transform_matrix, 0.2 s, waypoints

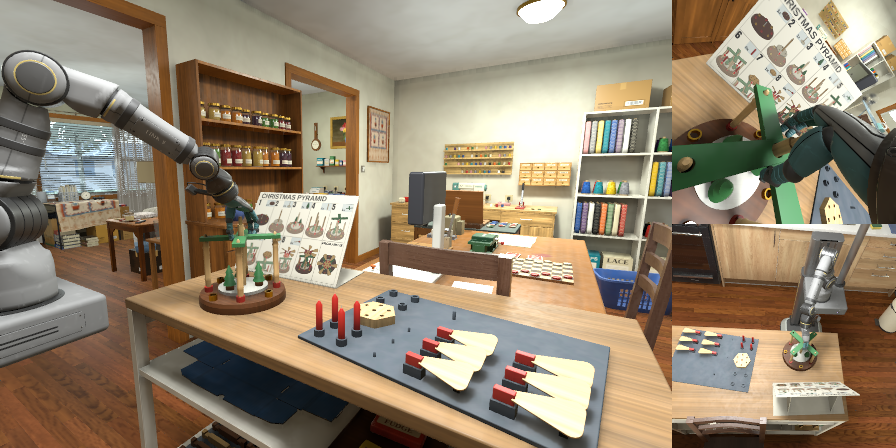R 488 -158 1018, 1 -1 -100, 100 -5 1, 57, tips 11 5 104, 20 75 106, 6 75 106. Base. Camera -148 -849 1190, 84 52 -16, 53 -85 0
matrix: 0.051 0.999 0.010 0.488 0.999 -0.051 -0.006 -0.158 -0.006 0.010 -1.000 1.018; gripper: 0.057; thumb: 0.011 0.005 0.104; index: 0.020 0.075 0.106; middle: 0.006 0.075 0.106
base: 0.000 0.000 0.000

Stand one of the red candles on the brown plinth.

gripper: 0.060; thumb: 0.012 0.003 0.105; index: 0.020 0.076 0.106; middle: 0.006 0.076 0.106
